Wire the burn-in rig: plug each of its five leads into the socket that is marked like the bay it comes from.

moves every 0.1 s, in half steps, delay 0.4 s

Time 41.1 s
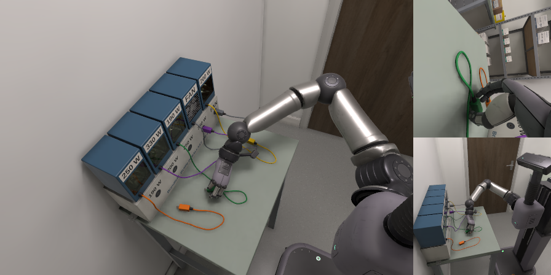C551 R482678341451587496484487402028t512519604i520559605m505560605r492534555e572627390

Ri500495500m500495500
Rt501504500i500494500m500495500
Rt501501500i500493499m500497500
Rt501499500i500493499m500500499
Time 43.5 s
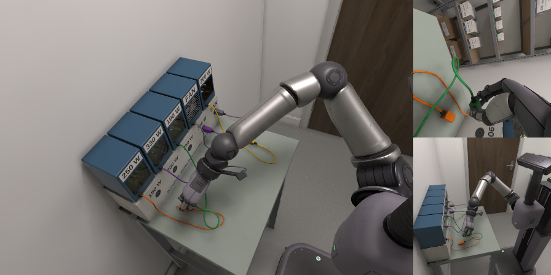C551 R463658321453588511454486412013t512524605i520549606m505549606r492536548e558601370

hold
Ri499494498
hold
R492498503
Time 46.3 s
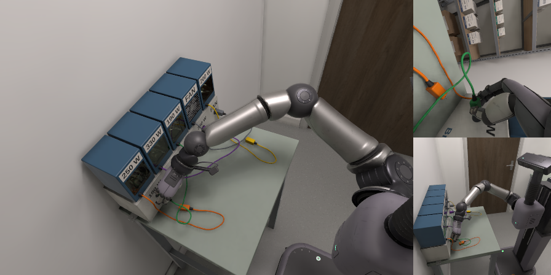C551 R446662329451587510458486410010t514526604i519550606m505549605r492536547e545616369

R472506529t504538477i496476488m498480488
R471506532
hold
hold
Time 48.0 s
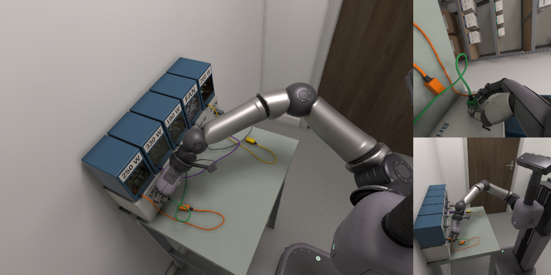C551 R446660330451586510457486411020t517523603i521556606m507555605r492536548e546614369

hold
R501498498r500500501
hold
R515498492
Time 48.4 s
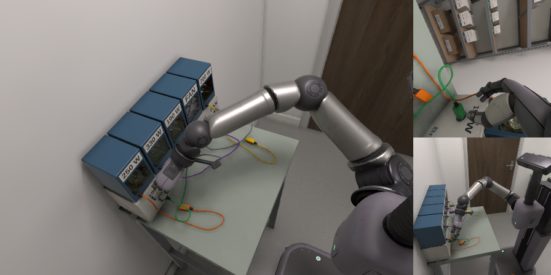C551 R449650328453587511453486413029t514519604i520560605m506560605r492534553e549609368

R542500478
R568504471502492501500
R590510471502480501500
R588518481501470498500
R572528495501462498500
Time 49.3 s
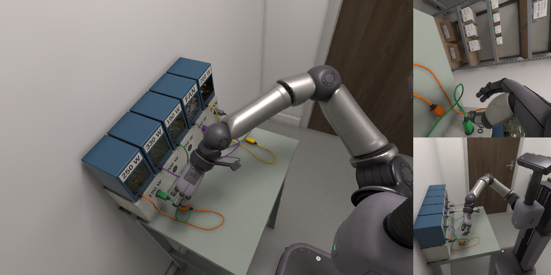C551 R464652323452587507463486408029t513519604i520560605m506560605r492534555e557606372

hold
hold
hold
hold
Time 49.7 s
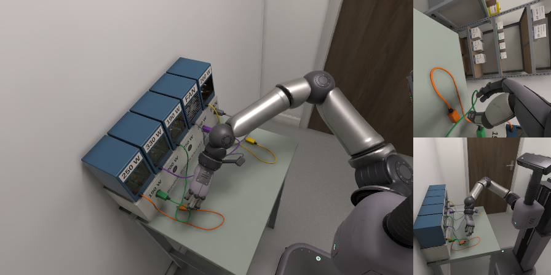C551 R469660325451587497480486403029t513519604i520560605m506560605r492534555e559616380

R501520498
R501542498
R501562498
R498568499
R491564500502498501500
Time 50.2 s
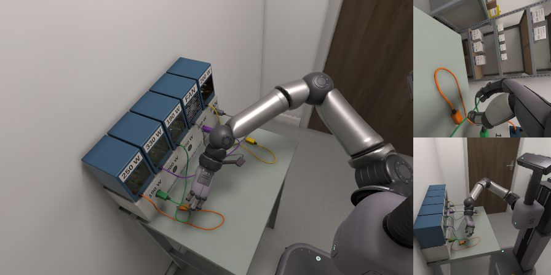C551 R469662325452587497481486403029t513519604i520560605m506560605r492534555e559617381

R482554500
R471536504
R462520506500500500500
R459508507
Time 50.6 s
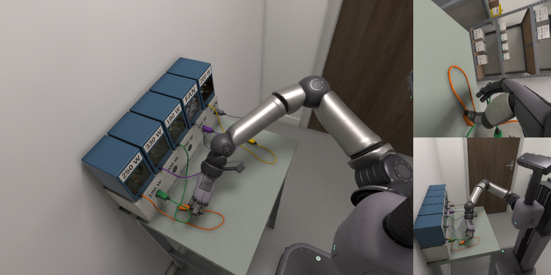C551 R469672325452588497481486403029t513519604i520560605m506560605r492534555e557621382

R460506505
R471506504
R484504501
Rt501499501
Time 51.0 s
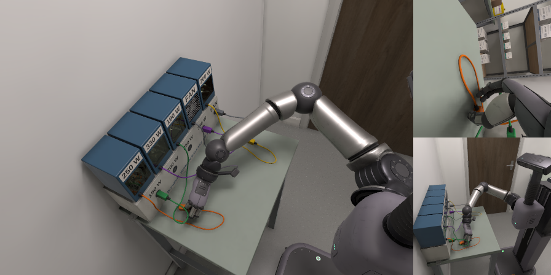C551 R464678326452587497482486403029t513519604i520560605m506560605r492534555e553625381

hold
hold
Rt502498501
Rt501505500i500495500m500495500
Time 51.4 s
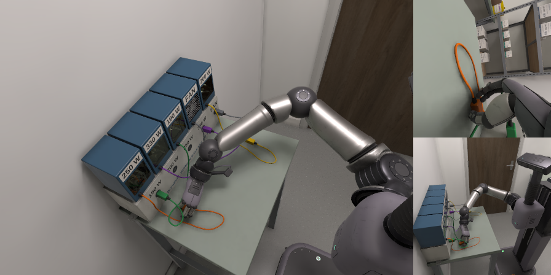C551 R460678326452587497482486403028t512520604i520560605m506560605r492534555e550627379

hold
Rt501506500i500495500m500495500
Rt502505500i500494500m500495500
Rt502505500i500495500m500495500
Rt502505500i500494500m500495500
Rt501500500i500493500m500501500
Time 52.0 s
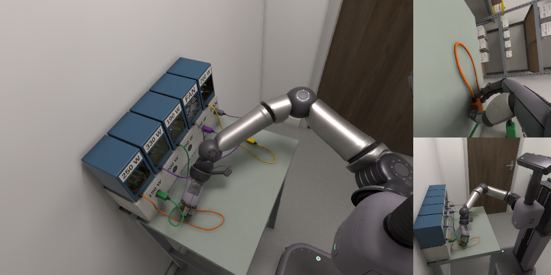C551 R460678327451587497482486403022t511522605i520557605m506557605r492534555e549627379

Rt501504499i500496499m500498499
Rt502511497i499494498m499494498r500500499
Rt502517495i499491496m499491497r500500497
R513498497t502518495i498490497m499491497
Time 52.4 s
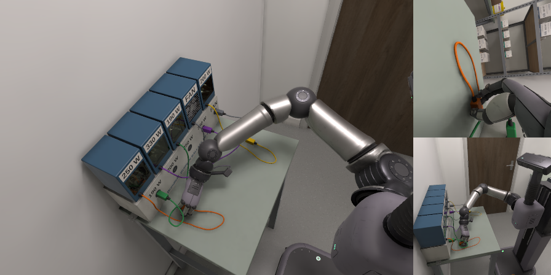C551 R460678326451587497482486403015t511525605i520553606m506553606r492534555e549627379

R532486494
R545464491r500500498
R545432491t502515495i499492497m500493497r500500498
R536410495t502514496r500500498
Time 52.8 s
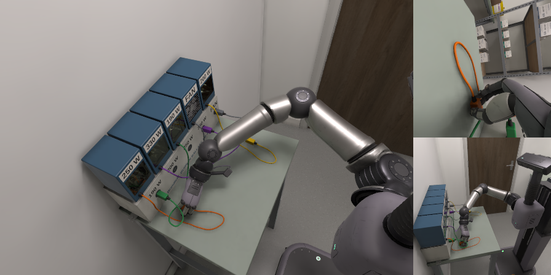C551 R460678326451587496482486403013t512526605i520551606m505552606r492534554e549628379

R525396503500502500500r500500498
R530402526500508500500t502514496i499493498r500500498e548464510
R547422554500516500500r500501498
R565448581500524500500
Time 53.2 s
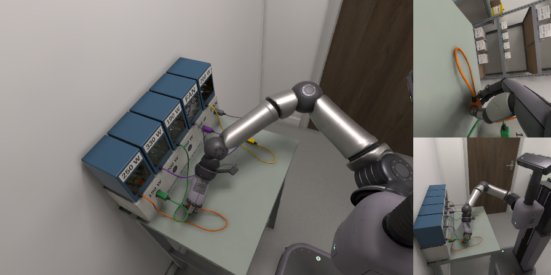C551 R465673326451587497482486403012t512526605i520551606m505551606r492534551e554623381

R579472597500528500500
R582490605500530500500t502515495i498492497r500501499
R579502608501530498500t502517495m500492497
R554514604501526498500t502518494i498491497
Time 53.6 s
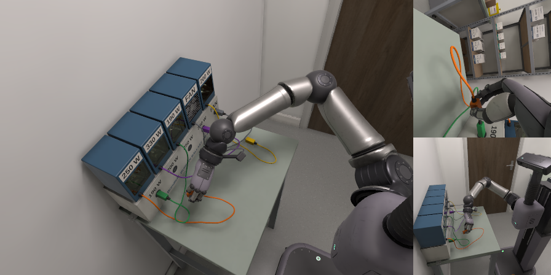C551 R470658328451587498479486403013t512526605i520550606m505551606r492534549e563616382

R516530595501520498500
R478540581501514498500t502516495i499492497
R452544561t502514496i499493498m499493498r500501499
R452536539
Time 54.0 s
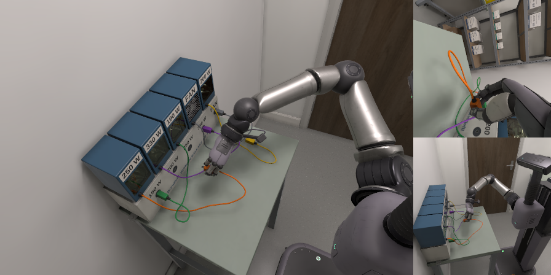C551 R484654347451587507462486409012t512526605i520550606m505551605r492536548e582616388

R469522518m499493497
hold
hold
hold
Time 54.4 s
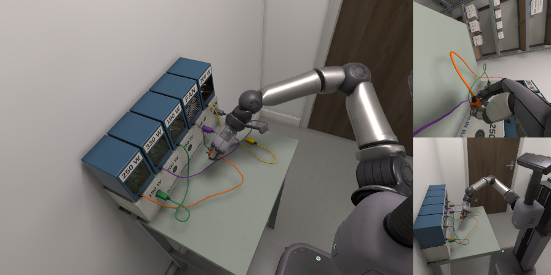C551 R484660362453588511453486413012t512526605i520550606m506551606r492536547e586620391

R483496507499498502500
R468496515499494502500
R455496523500492500500
R454498522500490500500
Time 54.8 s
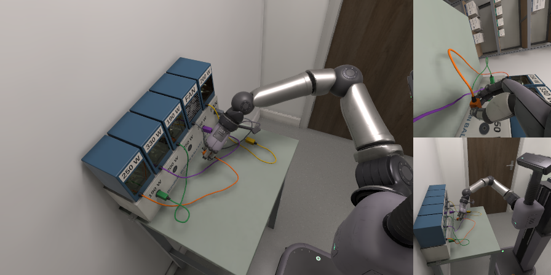C551 R480663365453588512453487413012t512526605i520551606m506551606r492537546e582621390

R462498519
R473498514
R482498509t501514496
R488498507
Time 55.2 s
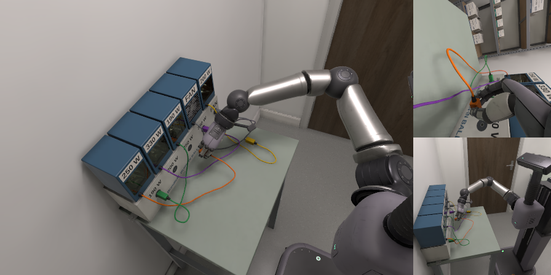C551 R477662367453587511454486412012t512526605i520551606m506551606r492537546e578622390

R491500505
Rt500515495
R494500504t500517495i499492497m499492497
Rt500518494i499491497
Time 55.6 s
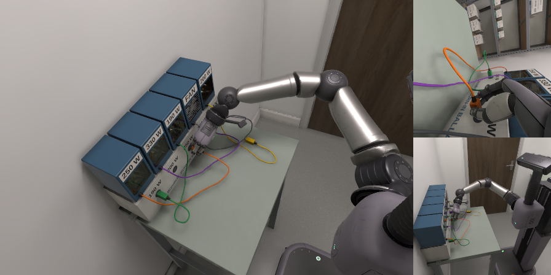C551 R470662370452587509458486410012t512526605i520551606m506551606r492537546e572623389

Rm499492496
Ri498491497
Rt501525490i497487495m499488494r500499501
R494500504t503537481i496481492m499482491
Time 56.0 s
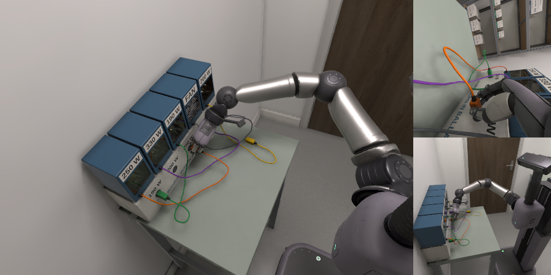C551 R469662371452588508458486410012t513526605i520551606m505551606r492537546e571624389

R493500505t505542475i495478489m499479488
R493500505502500501500
R491500505t505543474i491481491
R490500506i494480490
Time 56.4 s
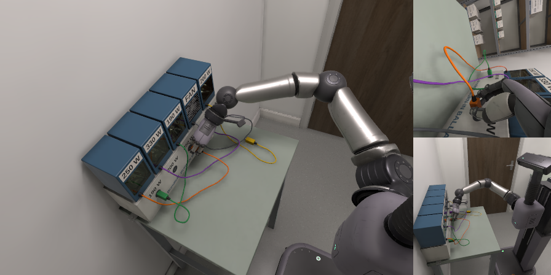C551 R469662371452588508458486410012t513526605i521551606m505551605r492537547e571624389

R488502507501500503500
R486502511501498503500
R481504515
R477504520t505541475i495477489r500501499
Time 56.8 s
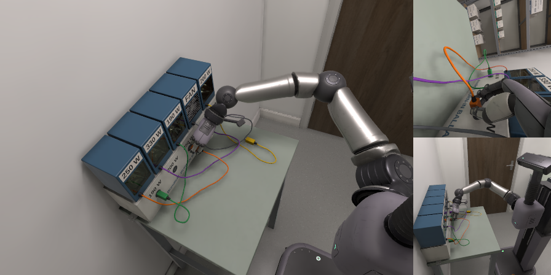C551 R469662371452588509458486410011t512527605i522549605m506550605r492536547e571624389

R475506523
R472506526
R476506526
R479506525
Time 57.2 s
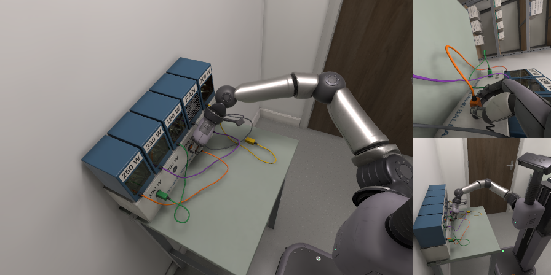C551 R469662372452587508460486410011t513528605i520551606m506551605r492536547e570624389

hold
hold
hold
R489502513t502534481i494478491m498481491
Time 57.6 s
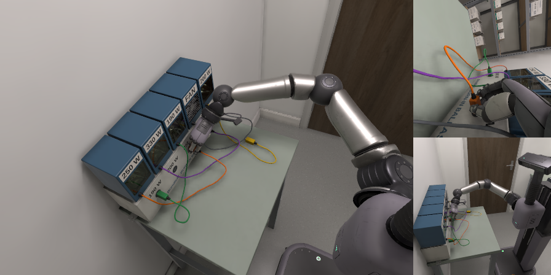C551 R467662372452587507461486409010t516529604i522552606m506551605r492537546e567625388

R496500503t500516494i497491497m499491497
R498500499t500499500i501500500m501500500
R502494496t500498500i503502500m501501500
R513480486500510500500t500497500i502503500m500502500
